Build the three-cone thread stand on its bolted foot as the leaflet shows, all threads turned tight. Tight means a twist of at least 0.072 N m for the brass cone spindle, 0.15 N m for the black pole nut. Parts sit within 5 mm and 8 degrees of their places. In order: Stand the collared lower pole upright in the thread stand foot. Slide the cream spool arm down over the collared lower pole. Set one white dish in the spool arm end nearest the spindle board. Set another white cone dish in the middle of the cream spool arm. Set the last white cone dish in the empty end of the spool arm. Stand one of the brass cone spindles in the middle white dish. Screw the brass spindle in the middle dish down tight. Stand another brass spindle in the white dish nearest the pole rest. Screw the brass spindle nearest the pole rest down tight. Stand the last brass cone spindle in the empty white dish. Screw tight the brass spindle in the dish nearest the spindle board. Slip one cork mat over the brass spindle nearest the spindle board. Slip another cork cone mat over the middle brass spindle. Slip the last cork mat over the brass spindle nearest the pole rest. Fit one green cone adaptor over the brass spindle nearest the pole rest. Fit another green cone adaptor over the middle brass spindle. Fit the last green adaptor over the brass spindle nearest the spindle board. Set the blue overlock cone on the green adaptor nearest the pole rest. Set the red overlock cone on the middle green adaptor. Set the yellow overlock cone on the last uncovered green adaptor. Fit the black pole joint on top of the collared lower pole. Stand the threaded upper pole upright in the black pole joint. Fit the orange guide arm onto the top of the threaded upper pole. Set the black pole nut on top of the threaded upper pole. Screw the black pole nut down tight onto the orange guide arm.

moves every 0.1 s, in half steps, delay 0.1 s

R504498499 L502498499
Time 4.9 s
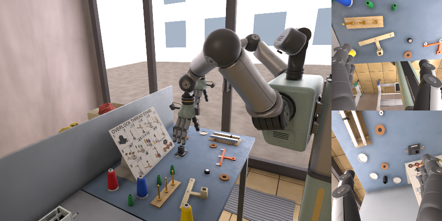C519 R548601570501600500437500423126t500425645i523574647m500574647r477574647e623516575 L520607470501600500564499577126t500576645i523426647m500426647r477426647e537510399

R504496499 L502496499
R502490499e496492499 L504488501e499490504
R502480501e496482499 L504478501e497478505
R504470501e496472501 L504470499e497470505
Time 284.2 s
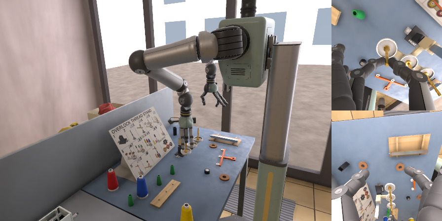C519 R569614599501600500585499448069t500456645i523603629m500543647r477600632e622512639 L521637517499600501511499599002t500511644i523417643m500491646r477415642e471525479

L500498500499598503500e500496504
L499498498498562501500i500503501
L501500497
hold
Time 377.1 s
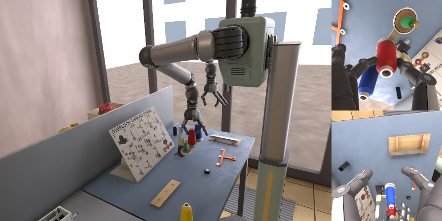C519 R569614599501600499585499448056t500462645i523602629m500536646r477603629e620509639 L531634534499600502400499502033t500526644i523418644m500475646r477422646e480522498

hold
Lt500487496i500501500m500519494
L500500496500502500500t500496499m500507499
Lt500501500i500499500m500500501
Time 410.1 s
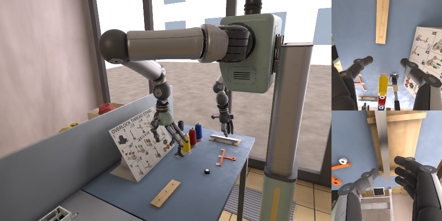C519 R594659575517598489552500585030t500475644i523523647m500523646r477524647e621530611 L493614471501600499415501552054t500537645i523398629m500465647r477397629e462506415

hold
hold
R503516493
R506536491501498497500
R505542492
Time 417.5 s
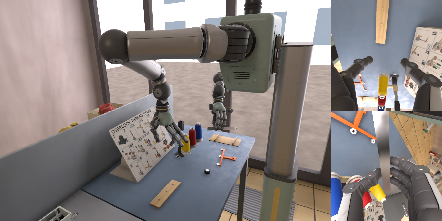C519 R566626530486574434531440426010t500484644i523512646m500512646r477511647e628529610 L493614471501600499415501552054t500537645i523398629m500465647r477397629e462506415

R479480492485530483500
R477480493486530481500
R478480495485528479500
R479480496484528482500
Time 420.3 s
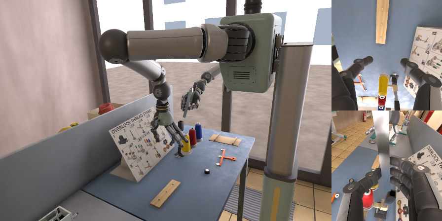C519 R523598542456527415411474538010t500484644i523512646m500512646r477511647e623533609 L493614471501600499415501552054t500537645i523398629m500465647r477397629e462506415

R472484515476518477500
R473492514479516478500
R482516509485512483500
R490538504492506491500e479520496
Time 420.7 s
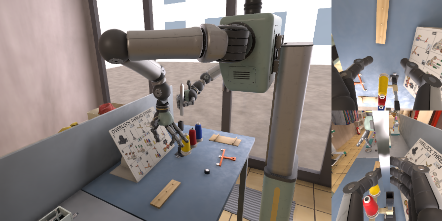C519 R517595546449521416414496551010t500484644i523512646m500512646r477511647e622536609 L493614471501600499415501552054t500537645i523398629m500465647r477397629e462506415

R497530499495502496500
hold
hold
R502498496
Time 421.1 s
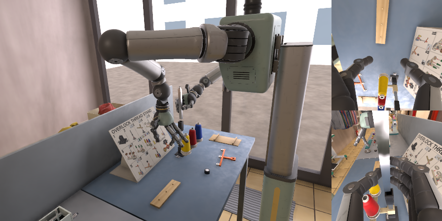C519 R516601546449520417415501553010t500484644i523512646m500512646r477511647e620539608 L493614471501600499415501552054t500537645i523398629m500465647r477397629e462506415

Rt500522490r500483492
hold
R502500499501502502500
R502504499504504502500
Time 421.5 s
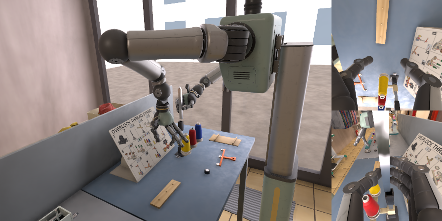C519 R516601546448520417415500553010t500484645i523512646m500512646r477511647e620539608 L493614471501600499415501552054t500537645i523398629m500465647r477397629e462506415

R501508497504504502500
R501508497502502503500
R501508497502502503500
R501508497
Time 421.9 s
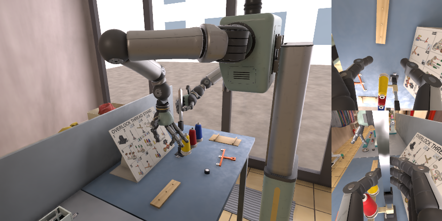C519 R516603546446521418416497555010t500484645i523512646m500512646r477511647e620539608 L493614471501600499415501552054t500537645i523398629m500465647r477397629e462506415

R501508497501502502500
R502508499
R502508499
R501508497
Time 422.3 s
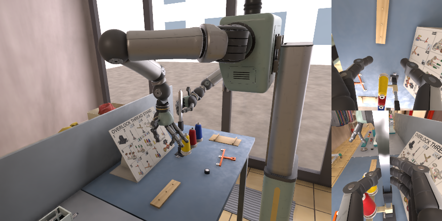C519 R516605546445521419417496556010t500484645i523512646m500512646r477511647e620541607 L493614471501600499415501552054t500537645i523398629m500465647r477397629e462506415

R501510497
R502510499
R502508499
R501508497
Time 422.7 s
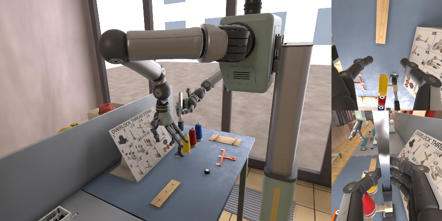C519 R516607546445521419417496556010t500484645i523512646m500512646r477511647e620542607 L493614471501600499415501552054t500537645i523398629m500465647r477397629e462506415

R501508497
R501508497
R502508499
R502508499
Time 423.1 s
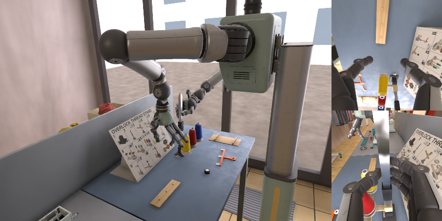C519 R515610546445521419417496556010t500484645i523512646m500512646r477511647e619543607 L493614471501600499415501552054t500537645i523398629m500465647r477397629e462506415

R501508497
R501510497
R502510499
R502508499
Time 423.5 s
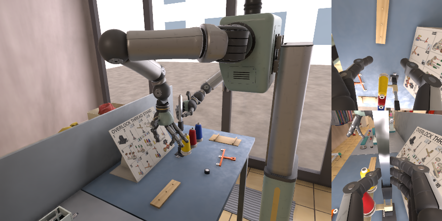C519 R515612546445521419417496556010t500484645i523512646m500512646r477511647e618544606 L493614471501600499415501552054t500537645i523398629m500465647r477397629e462506415

R502508499502500499500
R502498499500500500500
hold
hold
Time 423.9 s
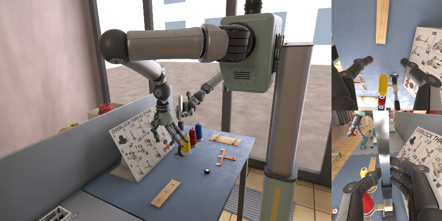C519 R516612546445520419417496555010t500484645i523512646m500512646r477511647e618545606 L493614471501600499415501552054t500537645i523398629m500465647r477397629e462506415

R501498497502500499500
hold
hold
hold
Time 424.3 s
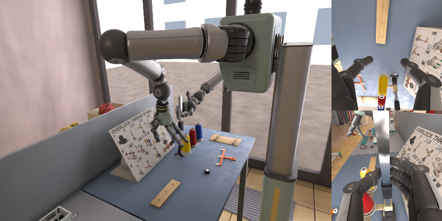C519 R515612546445521419417496555010t500484645i523512646m500512646r477511647e618544606 L493614471501600499415501552054t500537645i523398629m500465647r477397629e462506415

R502500499t500511496i500492497m500495499r500491497
Rt500499500i500499500m500499500r500499500
Ri500501500m500501500r500501500
hold
Rt500500499i500501500m500501500r500501500
Ri500501500m500501500r500501500
Rt500496500i500505500m500506500r500505500
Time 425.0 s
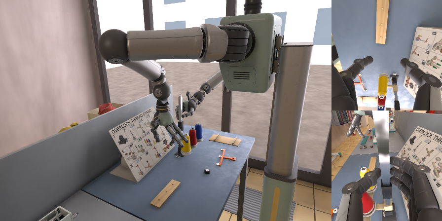C519 R515612546445521419417496555014t500481645i523514647m500513647r477513647e618544606 L493614471501600499415501552054t500537645i523398629m500465647r477397629e462506415

R504494500t500491500i500510500m500510500r500511499
R515474517t500490500i500510500m500510500r500512499
R524454532t500494500m500507500
R529450539t500499500r500504500
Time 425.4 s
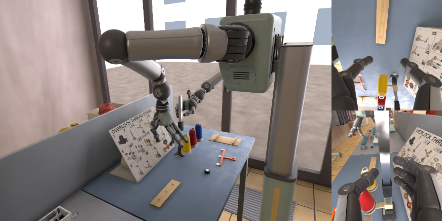C519 R517609549445521419417496556031t500473645i523523647m500522647r477522646e619543607 L493614471501600499415501552054t500537645i523398629m500465647r477397629e462506415

R526456531500500500500
R515472517t500501500m500501500
R505490504
hold
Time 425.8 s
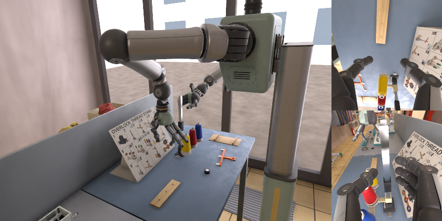C519 R522601554445521419417496556034t500473645i523525647m500525647r477525646e626536608 L493614471501600499415501552054t500537645i523398629m500465647r477397629e462506415

hold
R501498497
hold
Rt500498501i500504501m500503501r500504502
Rt500486504i500517503m500514503r500519504
Rt500472505i500547500m500531504r500547500
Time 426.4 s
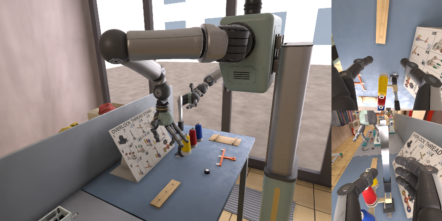C519 R521601554445521419417496556035t500473645i523525647m500525647r477526647e626536608 L493614471501600499415501552054t500537645i523398629m500465647r477397629e462506415

Rt500460501i500560491m500540500r500560490
Rt500464497i500554484m500536496r500553483
Ri500535482r500534482
Rt500486496m500510497r500518487
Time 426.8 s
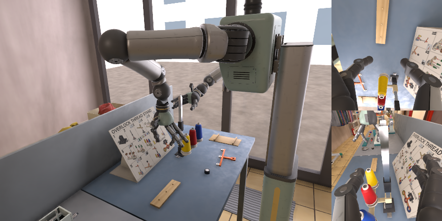C519 R521601554445521419417496556107t500439649i523584643m500564649r477584642e626536608 L493614471501600499415501552054t500537645i523398629m500465647r477397629e462506415

Rt500491497i500509492r500509492
Rt500495499i500504497r500505496
R513506506506496501500t500506499i500505496m500496500
R534516517514488503500t500512500m500493500
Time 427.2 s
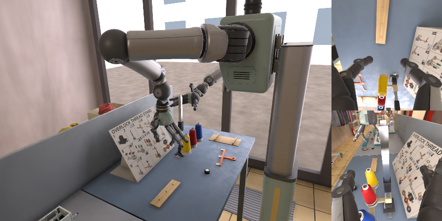C519 R521601554445521419417496556126t500425645i523599633m500574647r477602629e626536608 L493614471501600499415501552054t500537645i523398629m500465647r477397629e462506415

R553526529520480506500m500490500
R565534537523476507500t500509499m500490500
R568536538526474508500t500507499m500489500
R570538537528472507500t500507500m500489500
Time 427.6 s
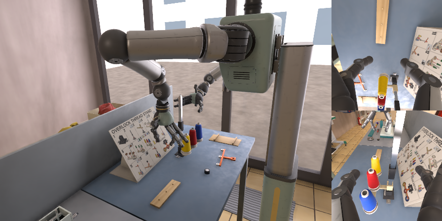C519 R532607560454530416411486543108t500437645i523601631m500563647r477603629e627532609 L493614471501600499415501552054t500537645i523398629m500465647r477397629e462506415

R568538534528472507500t500506500m500489500
R566536527528472507500t500506500m500489500
R564536520528472507500t500507500m500489500e489478505
R561538514528472507500t500507500m500488500
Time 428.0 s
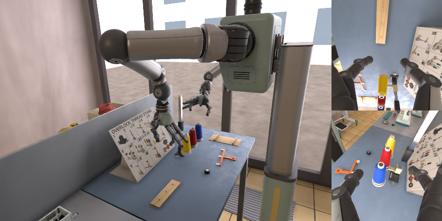C519 R547616568469545416406474521088t500444645i523601631m500550647r477603629e625528610 L493614471501600499415501552054t500537645i523398629m500465647r477397629e462506415

R557538509528472507500t500508500m500488500
R556538503528472507500t500508500m500488500
R552538496528474507500t500509500m500489500
R548536490528474507500t500509500m500495500
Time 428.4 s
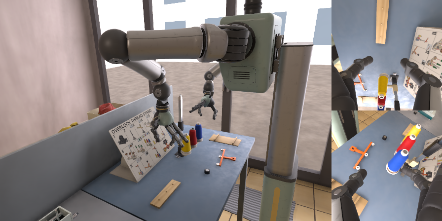C519 R560625571483560422406467495067t500451645i523601631m500536647r477603629e625525611 L493614471501600499415501552054t500537645i523398629m500465647r477397629e462506415

R546536483529472508500t500509500m500496500
R544536480529472508500t500509500
R543538474528474507500t500510500
R538538467528474507500t500503499m500494499r500499501
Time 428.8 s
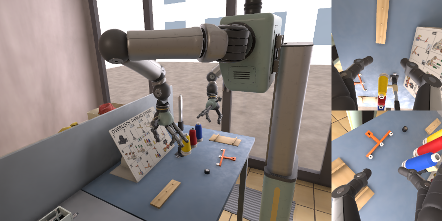C519 R570633568494574433411465469051t500461645i523601631m500530647r477603629e627524611 L493614471501600499415501552054t500537645i523398629m500465647r477397629e462506415

R536538459528474507500t500510498i500499501m500483496r500496503
R533536454528474507500t500503500i500502498m500501500r500499500
R530538449529474508500t500503500r500501499
R528538443527474509500i500502498
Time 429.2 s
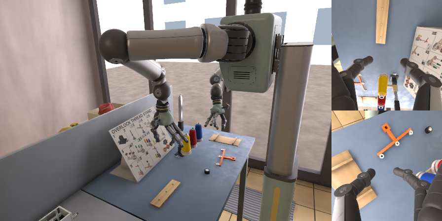C519 R578642561502586449422470446033t500469644i523601631m500520645r477600631e628526610 L493614471501600499415501552054t500537645i523398629m500465647r477397629e462506415

R526538435527474509500i500502498e464530499
R523538430529474508500e451540497
R519538427528474507500
R517538421528474507500i500503497
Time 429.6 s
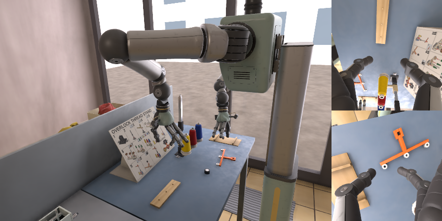C519 R584651548504595469436478426042t500469645i523601631m500529647r477603629e621533610 L493614471501600499415501552054t500537645i523398629m500465647r477397629e462506415

R517538417527474509500
R517538417527474509500
R517536424526476508500
R512528439520482506500
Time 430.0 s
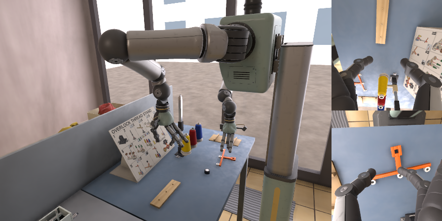C519 R587660531503599489454491412042t500469645i523601631m500529647r477603629e607550604 L493614471501600499415501552054t500537645i523398629m500465647r477397629e462506415

R508516460514488503500
R504508483
R502502499501498502500
hold
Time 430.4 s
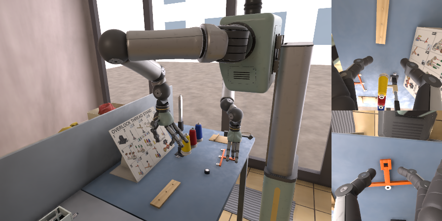C519 R589664522501600500463500407042t500469645i523601631m500529647r477603629e599562595 L493614470501600499415501552054t500537645i523398629m500465647r477397629e462506415

hold
R502498499
hold
hold
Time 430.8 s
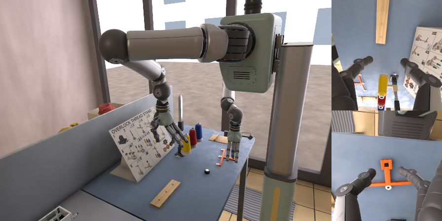C519 R589664522500600499463500407042t500469645i523601631m500529647r477603629e599561596 L493614471501600499415501552054t500537645i523398629m500465647r477397629e462506415

R502514499e492502498
R503528501e490504495
R501530502e492506495
R502526499
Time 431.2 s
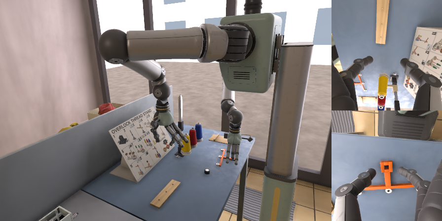C519 R589668522500600500463500407042t500469645i523601631m500529647r477603629e598562595 L493614471501600499415501552054t500537645i523398629m500465647r477397629e462506415

R502516499
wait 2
Rt500502500i500502498m500498500
Rt500505500m500495500
hold
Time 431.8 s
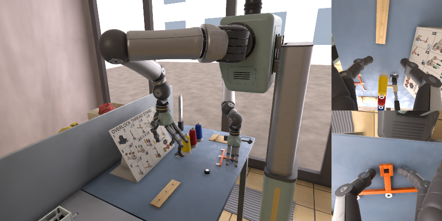C519 R589671522500600499463500407042t500469645i523600631m500529647r477603629e597563594 L493614471501600499415501552054t500537645i523398629m500465647r477397629e462506415

Rt500505500m500495500
Rt500505500m500495500
Rt500505500m500495500
Rt500505500m500495500
